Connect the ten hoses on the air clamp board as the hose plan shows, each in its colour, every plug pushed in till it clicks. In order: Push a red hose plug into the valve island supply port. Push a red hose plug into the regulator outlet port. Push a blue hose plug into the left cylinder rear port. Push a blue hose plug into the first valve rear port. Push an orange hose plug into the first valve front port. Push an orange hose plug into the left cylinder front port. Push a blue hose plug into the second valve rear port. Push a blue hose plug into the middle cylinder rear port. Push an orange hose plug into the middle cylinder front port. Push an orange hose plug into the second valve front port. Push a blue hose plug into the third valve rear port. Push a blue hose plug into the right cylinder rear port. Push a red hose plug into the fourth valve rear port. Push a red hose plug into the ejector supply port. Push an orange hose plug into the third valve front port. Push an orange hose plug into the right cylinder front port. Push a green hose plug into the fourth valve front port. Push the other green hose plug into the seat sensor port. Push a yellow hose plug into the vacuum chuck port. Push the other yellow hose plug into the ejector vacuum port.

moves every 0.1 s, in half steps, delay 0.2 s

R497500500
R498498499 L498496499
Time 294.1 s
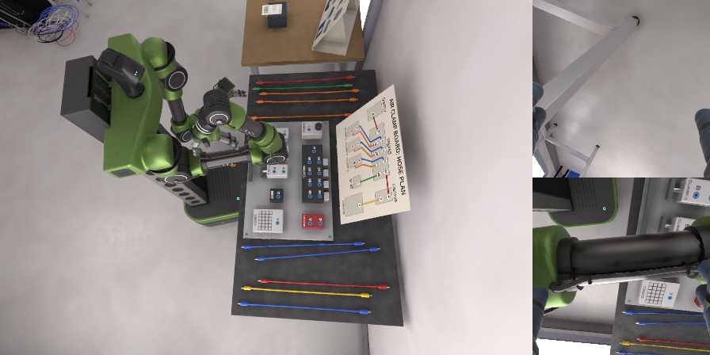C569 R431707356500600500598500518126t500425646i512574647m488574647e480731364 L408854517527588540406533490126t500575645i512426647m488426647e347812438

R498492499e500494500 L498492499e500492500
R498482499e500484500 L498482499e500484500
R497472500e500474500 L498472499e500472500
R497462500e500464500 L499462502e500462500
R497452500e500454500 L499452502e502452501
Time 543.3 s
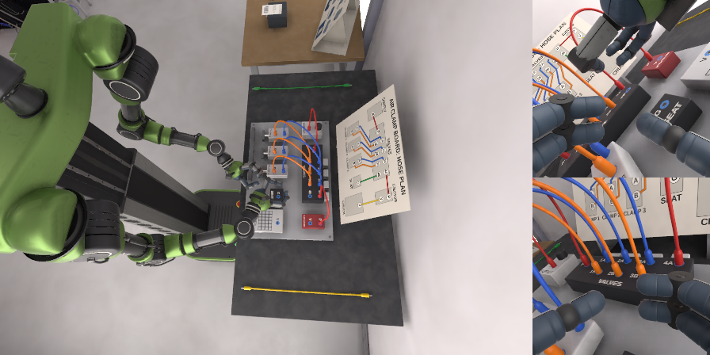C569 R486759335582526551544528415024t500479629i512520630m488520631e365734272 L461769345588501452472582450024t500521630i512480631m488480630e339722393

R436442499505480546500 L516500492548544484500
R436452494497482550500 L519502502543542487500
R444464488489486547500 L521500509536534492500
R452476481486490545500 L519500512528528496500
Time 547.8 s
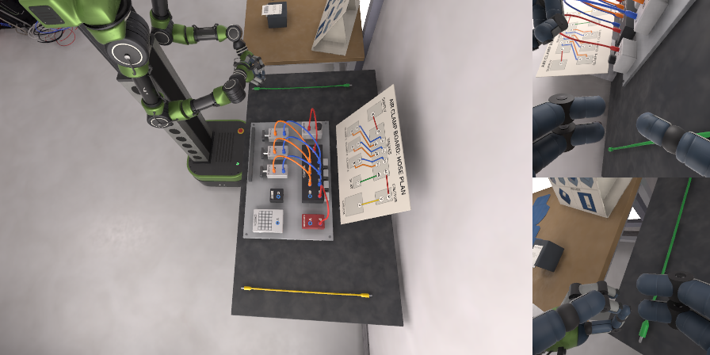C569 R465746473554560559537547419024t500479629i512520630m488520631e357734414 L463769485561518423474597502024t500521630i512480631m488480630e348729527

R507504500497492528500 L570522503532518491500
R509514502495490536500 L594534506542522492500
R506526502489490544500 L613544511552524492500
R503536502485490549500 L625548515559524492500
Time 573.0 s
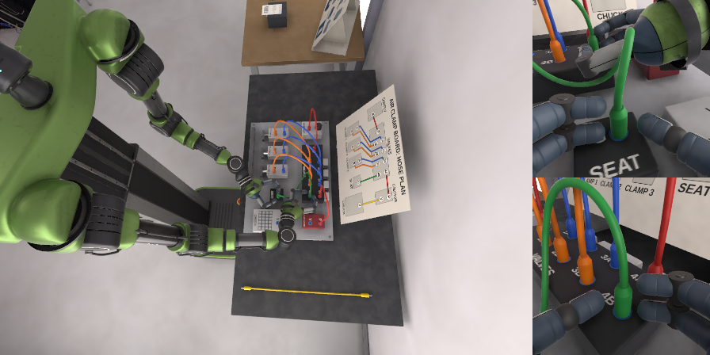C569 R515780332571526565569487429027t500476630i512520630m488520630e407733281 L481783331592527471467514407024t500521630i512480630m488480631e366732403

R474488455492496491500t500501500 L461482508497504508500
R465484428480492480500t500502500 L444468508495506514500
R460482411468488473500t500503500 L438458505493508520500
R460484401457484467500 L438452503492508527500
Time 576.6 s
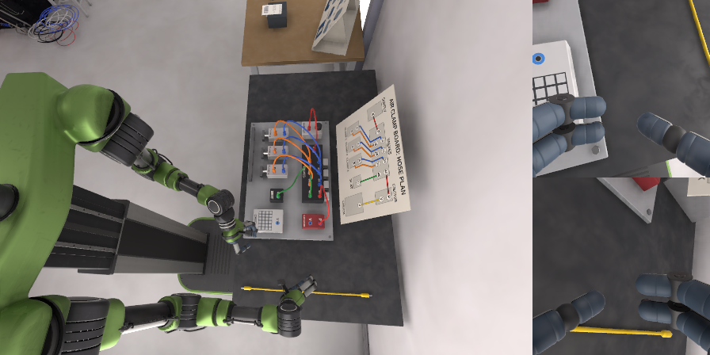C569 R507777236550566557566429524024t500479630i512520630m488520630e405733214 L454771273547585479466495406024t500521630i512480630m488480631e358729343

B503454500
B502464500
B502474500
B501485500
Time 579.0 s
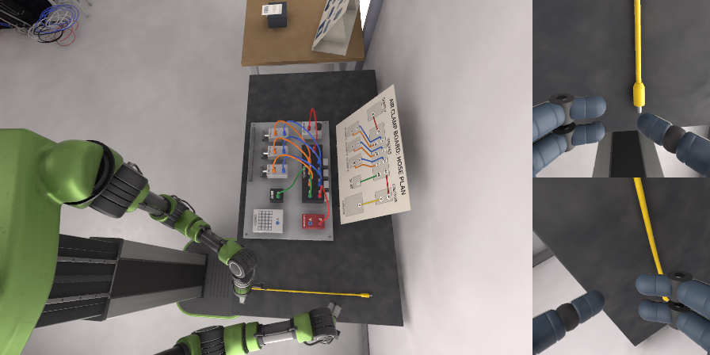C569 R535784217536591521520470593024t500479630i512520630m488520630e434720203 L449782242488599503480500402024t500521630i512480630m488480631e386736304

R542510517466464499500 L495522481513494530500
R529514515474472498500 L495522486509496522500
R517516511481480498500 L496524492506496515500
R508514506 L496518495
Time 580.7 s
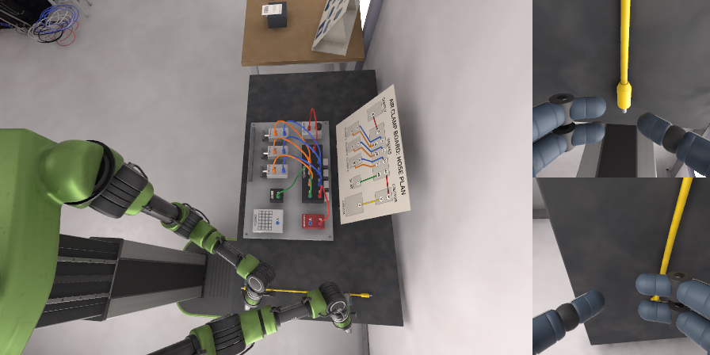C569 R545788220534594507495495600024t500479630i512520630m488520630e445710211 L447789238467594510485505401024t500521630i512480630m488480631e396736297

L496530499
L496530499500502500500
L496528502
L497524500
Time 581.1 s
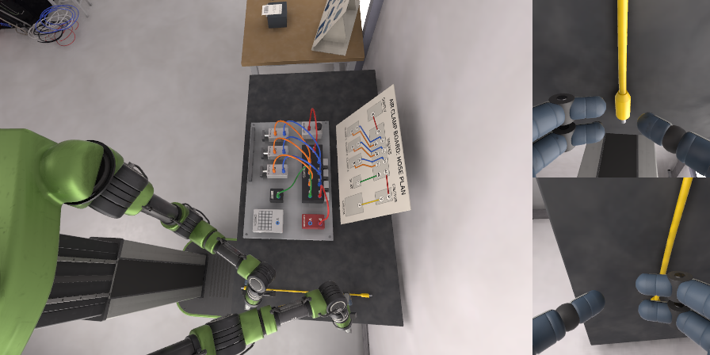C569 R545788220534594507495495600024t500479630i512520630m488520630e445710211 L447793238467594510484505401024t500521630i512480630m488480631e396736297

L499518502
L497512500
L500506500
hold
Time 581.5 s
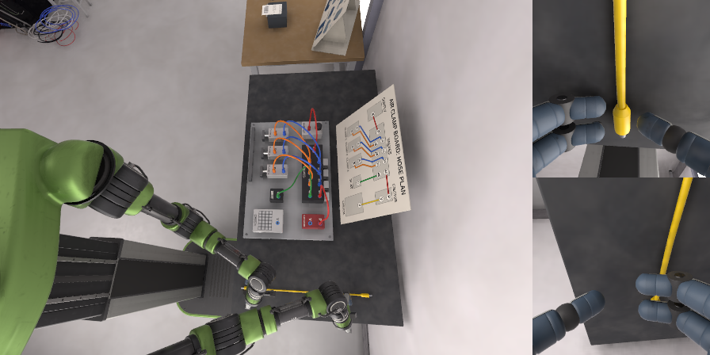C569 R545788220534594507495495600024t500479630i512520630m488520630e445710211 L447796238467594511483505402024t500521630i512480630m488480631e396736297

hold
Lt500495500i500505500m500505500
hold
Lt500495500m500505500
Lt500495500i500504501m500505500
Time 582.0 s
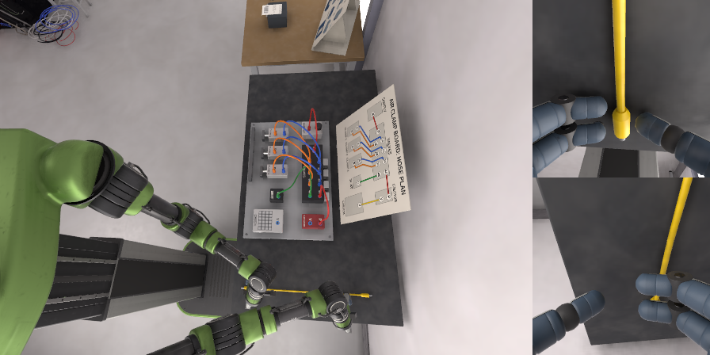C569 R545788220534594507495495600024t500479630i512520630m488520630e445710211 L447797238467594510483505402017t500517630i512483630m488483631e397736297

R496496499 Lt500495500i500504501m500505500
Lt500495500i500504501m500505500
Lt500497500i500505501m500502500
R498498499 Lt500500499i500505500m500500499
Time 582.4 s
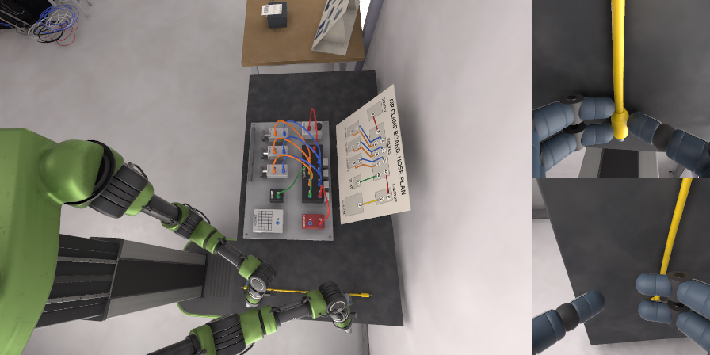C569 R544788220534594507495495600024t500479630i512520630m488520630e444711210 L447797238467594510483505402008t500512630i512487630m488488631e397736297

Lt500497498i500502499m500503498
Lt500491494i500505497m500507496
Lt500486491i500508495m500510495
Lt500486491i500509495m500512494
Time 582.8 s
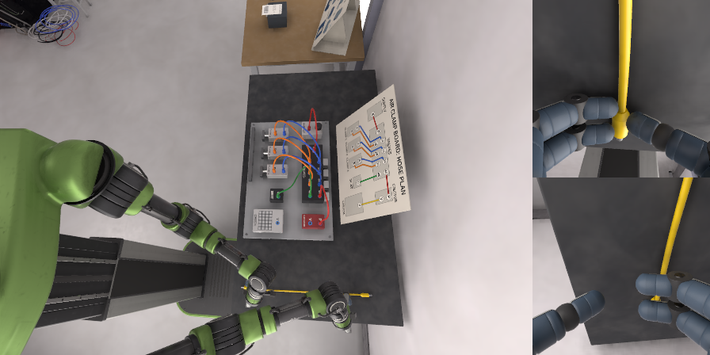C569 R544788220534594507495495600024t500479630i512520630m488520630e445711210 L447797238467594510483505402006t500512629i512489630m488488631e397736297

hold
hold
hold
hold
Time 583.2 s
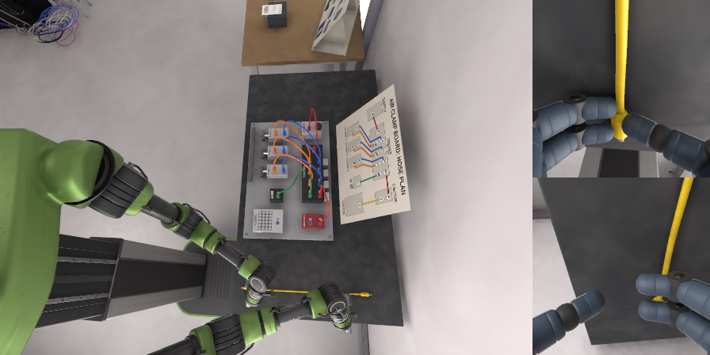C569 R544788220534594507495495600024t500479630i512520630m488520630e445711210 L447797238467594510483505402004t500509627i512488630m488488632e397736297

L490488500
L477476500
L450472502500502500500t500490494i500509495m500511493
R495498504 L424478505t500493496i500507496m500509495
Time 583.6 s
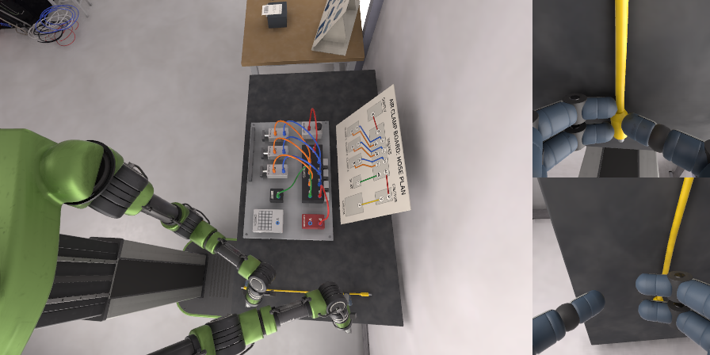C569 R545788220534594507495495600024t500479630i512520630m488520630e445711210 L445795238467594510483505402004t500509627i512488631m488487632e396736298

R484498518 L402486506502504501500
R469496537 L395490505502504501500
R456496554 L402490506500504500500
R450498562 L414492504500504500500
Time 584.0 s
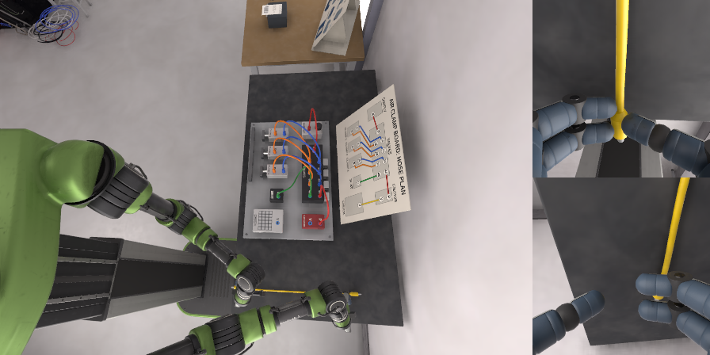C569 R542788223534594507495495600024t500479630i512520630m488520630e443712211 L431792238467594512481506402004t500509627i512488631m488488632e387736304

R453500558 L432494503
R462498546 L450496502
R477498527 L469498501
R486498515
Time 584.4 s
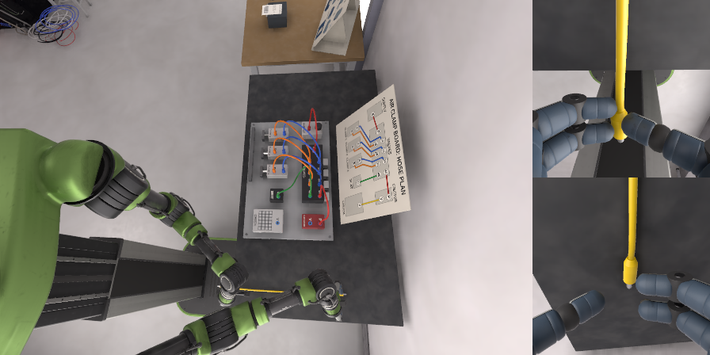C569 R535787232534594507495495600024t500479630i512520630m488520630e437715214 L421791239468594512480506402004t500509627i512488631m488488632e381735310

hold
hold
hold
R498504499
R498510499
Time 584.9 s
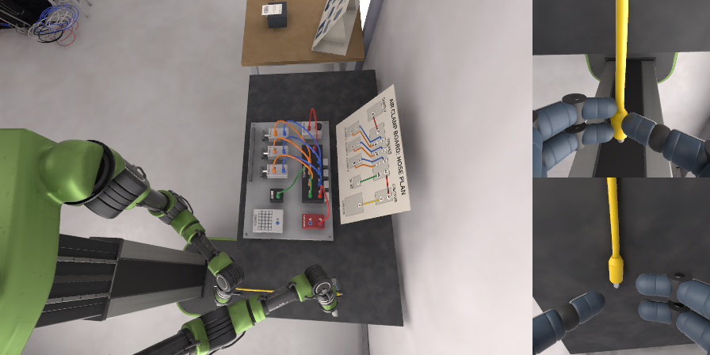C569 R534788233534594507495495600024t500479630i512520630m488520630e436716215 L419791239467594512480506402004t500509627i512488631m488488632e380735311

R497520498500498500500
R495526496
R495530496
R495530496
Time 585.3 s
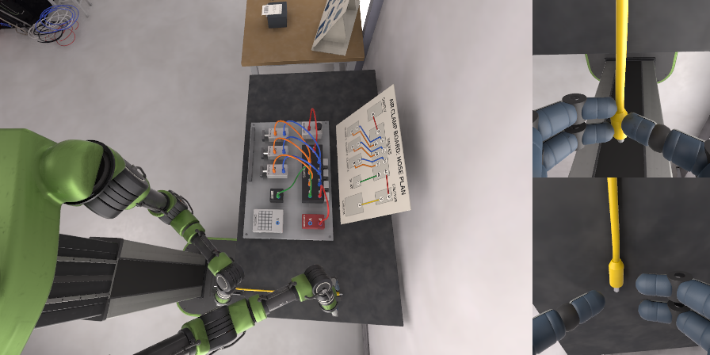C569 R534791233534594507494495600024t500479630i512520630m488520630e437716215 L419791239467594512480506402004t500509627i512488631m488488632e380735311

R497528498
R498524499
R498516499
R498512499
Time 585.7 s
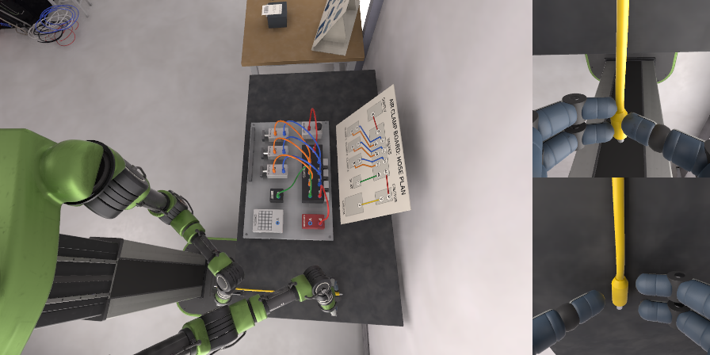C569 R534796233534594507494495600024t500479630i512520630m488520630e438715215 L419791239467594512480506402004t500509627i512488631m488488632e380735311

hold
hold
hold
Rt500504500i500496500m500496500
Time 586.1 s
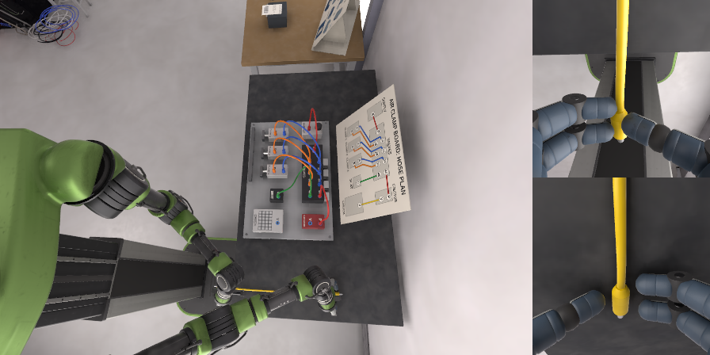C569 R534797233534594507494495600024t500479629i512520630m488520630e439714215 L419791239467594512480506402004t500509627i512488631m488488632e380735311

Rt500505500i500495500
Rt500505500m500496500
Rt500505500i500496500m500495500
Rt500505500i500496501
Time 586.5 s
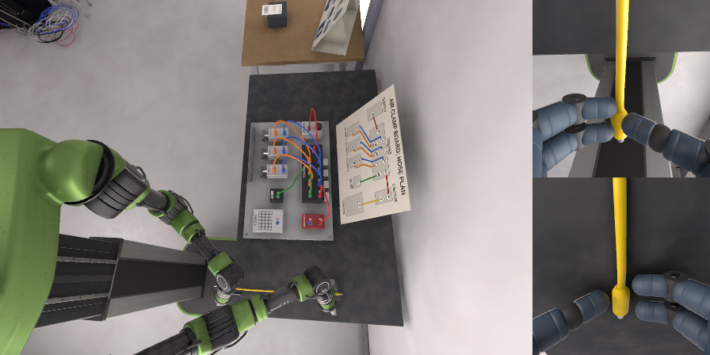C569 R534797233534594507494495600015t500484629i512515630m488516630e439714215 L419791239467594512480506402004t500509627i512488631m488488632e380735311

Rt500505500i500496501m500495500
Rt500505500i500496501m500495500
R498500499t500499500i500501501m500495500
Rt500505497i500497499m500496498
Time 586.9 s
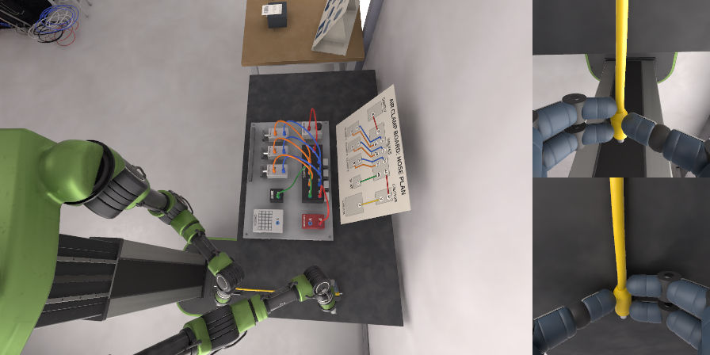C569 R534797233534594507494495600007t500488630i512512630m488512631e439714215 L419791239467594512480506402004t500509627i512488631m488488632e380735311

Rt500511493i500493496m500493495
Rt500515491i500489495m500490494
hold
hold
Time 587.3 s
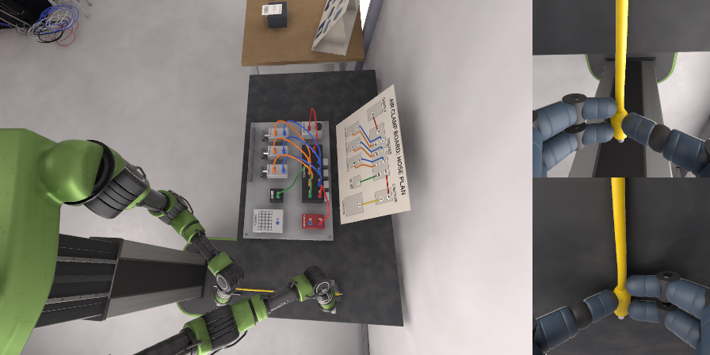C569 R534797233534594507494495600004t500491628i512512630m488512631e439714215 L419791239467594512480506402004t500509627i512488631m488487632e380735311

Rt500511493m500489493
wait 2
R500492500503502500500 L500490500498502499500
R500482500507504498500 L500482500495502496500
R500470503515510494500 L502472501490506493500
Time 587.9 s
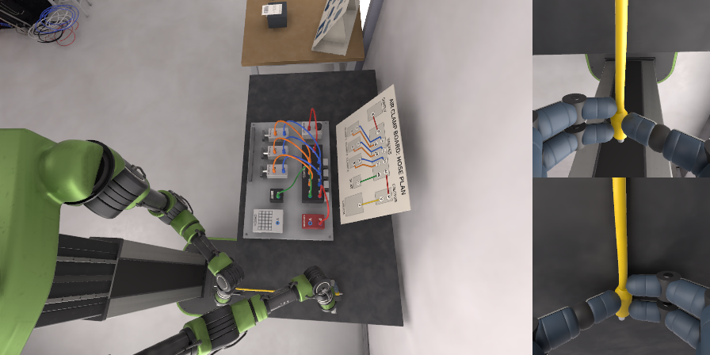C569 R534796233534594508494494600004t500491627i512512631m488513632e439714215 L419791239468594512480505402004t500509627i512488631m488487632e380735311

R501460506524514491500t500507496i500492496m500491495 L503468502486508489500
R498454509535522487500m500492495 L505470506479512484500
R493452510545526487500 L506472509475516481500
R488450509554530486500 L503476510471518478500
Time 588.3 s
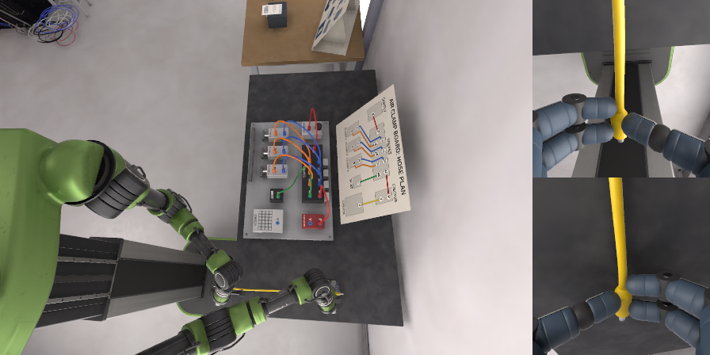C569 R534791234539590517502481598004t500491627i512512631m488513632e435718212 L421786240474596505475499403004t500509627i512488631m488488632e378735313

R484450508558532487500 L503480510469520474500
R480450507560532488500t500508496m500491495 L500484510469520474500
R475450506560532491500t500507496m500492495 L497488510469520474500
R469452504561532496500t500509495i500491495m500491494 L492492511469520474500
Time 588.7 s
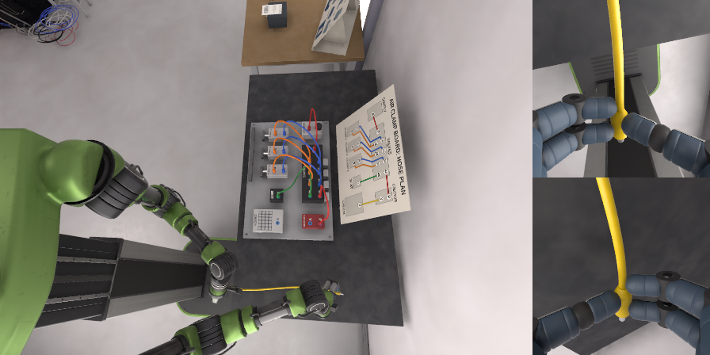C569 R533784236549581533514455588004t500491628i512512631m488513632e426724206 L421784241485599493465488407004t500509627i512488631m488488632e371733318

R466454502561532499500t500510494i500490495m500490494 L489496512471518473500
R462456501560532503500t500511493i500489494m500489493 L482502514471518473500
R460460500560532508500 L477504513472518474500
R458468498559530512500 L471510515474516475500
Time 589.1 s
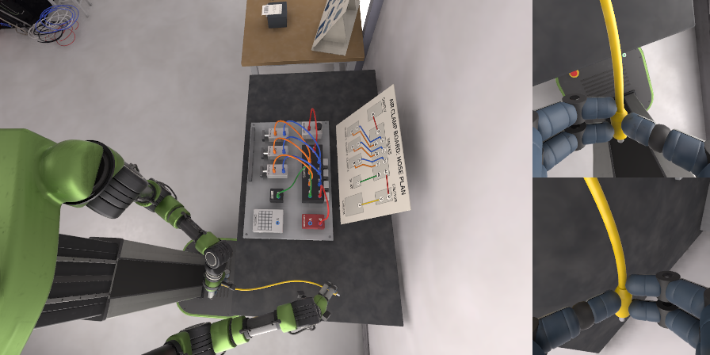C569 R528776237557566548527429565004t500491627i512512631m488513632e417729201 L421783242498597478454479414004t500509627i512488631m488488632e362730324

R460476497555528514500 L469514517477516477500
R464486495548524516500t500509495i500490495m500490494 L469518517482512481500
R470492497539518515500t500507496i500492496m500492495 L471516515485510486500
R480496497524512511500 L477512510492506491500
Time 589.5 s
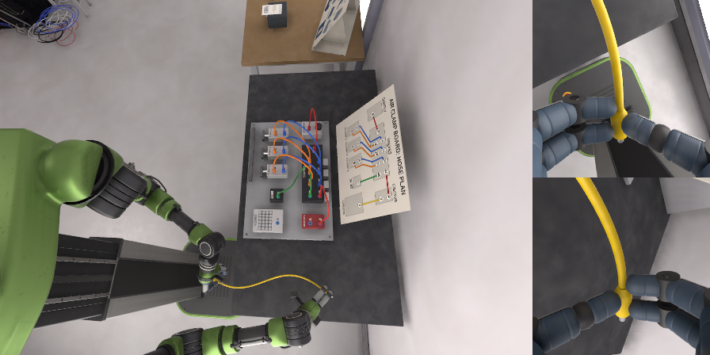C569 R521771237562554557543416533004t500491627i512512631m488513632e410732197 L416785245508593464442475422004t500509627i512488631m488488632e353725329

hold
R496498499506502502500
hold
hold
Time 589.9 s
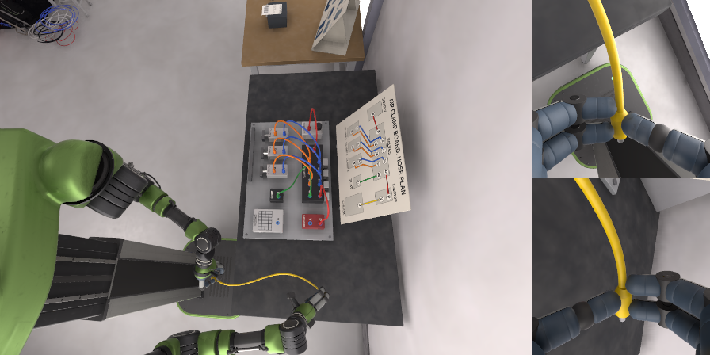C569 R520771236562551559547415524004t500491627i512512631m488513632e408733196 L414786246510591461440474424004t500509627i512488631m488488632e350723331

hold
hold
B500501500
B499507500
B498518500
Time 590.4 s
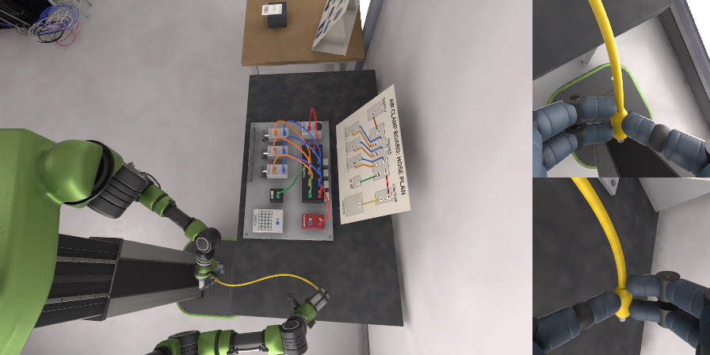C569 R520771236562551559547415524004t500491627i512512631m488513632e408733196 L414786246510592461440474424004t500509627i512488631m488488632e350723331

B497532500
B496544500
B494554501
B494560501
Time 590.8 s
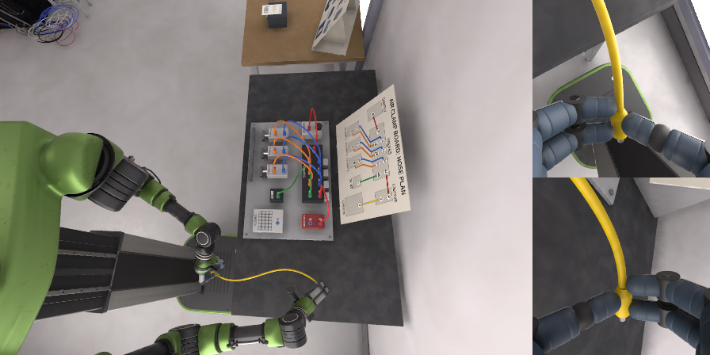C569 R519771247562551560547415523004t500491627i512512631m488513632e408733207 L413786256510592462440475424004t500509627i512488631m488488632e349723342

L499500502498500499500 B494563501
B494562500
B493558500
B494551500
